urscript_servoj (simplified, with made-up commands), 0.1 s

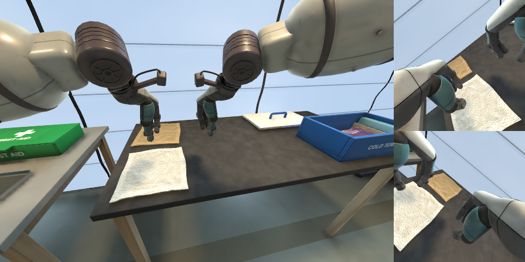R joints 1 134 49 123 86 -55 66, 689 -140 180, 0 -1 -100, 99 16 0, 30, tips 21 33 153, 30 83 155, 6 83 155. L joints 142 43 -84 121 73 -85 70, 691 53 182, 0 0 -100, -99 15 0, 30, tips 21 -33 153, 30 -83 154, 5 -83 155. Torso joints 246. Base. Head -11 29. Camera 277 -18 400, 86 -17 -48, -20 -98 0
right: servoj([0.0204, 2.3437, 0.8601, 2.1512, 1.4931, -0.9580, 1.1589])
right: rq_move(191)
right: set_thumb([0.021, 0.033, 0.153])
right: set_index([0.030, 0.083, 0.155])
right: set_middle([0.006, 0.083, 0.155])
left: servoj([2.4838, 0.7548, -1.4620, 2.1063, 1.2742, -1.4880, 1.2143])
left: rq_move(191)
left: set_thumb([0.021, -0.033, 0.153])
left: set_index([0.030, -0.083, 0.154])
left: set_middle([0.005, -0.083, 0.155])
set_torso([0.246])
set_base([0.000, 0.000, 0.0000])
set_head([-0.2001, 0.4992])

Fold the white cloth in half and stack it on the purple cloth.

right: servoj([0.0215, 2.3428, 0.8603, 2.1525, 1.4931, -0.9584, 1.1593])
right: set_thumb([0.022, 0.033, 0.153])
right: set_index([0.030, 0.082, 0.155])
right: set_middle([0.006, 0.082, 0.155])
left: servoj([2.4845, 0.7550, -1.4617, 2.1075, 1.2745, -1.4888, 1.2151])
left: set_middle([0.005, -0.083, 0.154])
set_base([0.002, 0.025, 0.0000])
set_head([-0.2013, 0.4993])
